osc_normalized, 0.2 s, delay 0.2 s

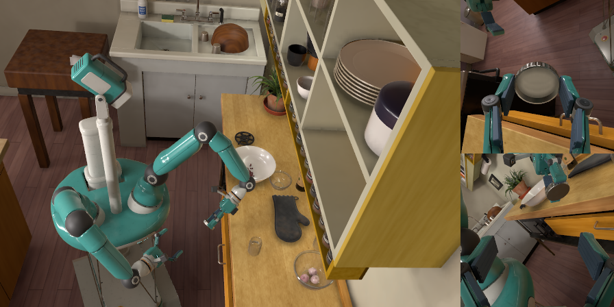R 398 150 141, -44 90 -3, 71 32 -63, 96. L 368 329 126, 18 -80 -57, -73 28 -62, 54. Camera 1314 -213 1585, -61 39 -69, 45 89 10

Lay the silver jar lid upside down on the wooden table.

[-0.057, -0.116, 0.045, -0.201, -0.384, 0.055, -0.99, -0.067, 0.309, -0.088, 0.341, -0.011, -0.149, 0.06]
